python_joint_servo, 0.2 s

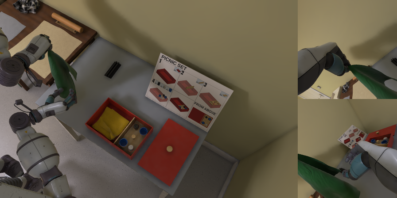R joints 24 48 -58 136 -38 -88 160, 536 -167 229, 87 36 -34, 38 -92 0, 33, tips 22 32 153, 30 85 155, 6 85 154. L joints 115 11 -108 119 39 -114 100, 613 -65 423, 45 42 -79, -87 0 -49, 0, tips 16 -53 152, 29 -62 155, 6 -64 156. Torso joints 554. Base. Camera 281 -810 1287, 38 23 -90, 54 -84 1
right.servo_j([0.425, 0.844, -1.016, 2.369, -0.655, -1.533, 2.791])
right.gripper.move(0.033)
right.move_thumb(0.022, 0.032, 0.153)
right.move_index(0.030, 0.085, 0.155)
right.move_middle(0.006, 0.085, 0.154)
left.servo_j([2.010, 0.195, -1.887, 2.081, 0.680, -1.983, 1.751])
left.gripper.move(0.000)
left.move_thumb(0.016, -0.053, 0.152)
left.move_index(0.029, -0.062, 0.155)
left.move_middle(0.006, -0.064, 0.156)
torso.move(0.554)
base.move(0.000, 0.000, 0.000)

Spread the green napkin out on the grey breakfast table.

right.servo_j([0.425, 0.844, -1.017, 2.368, -0.656, -1.532, 2.791])
left.move_thumb(0.025, -0.080, 0.141)
left.move_index(0.029, -0.041, 0.145)
left.move_middle(0.007, -0.051, 0.149)
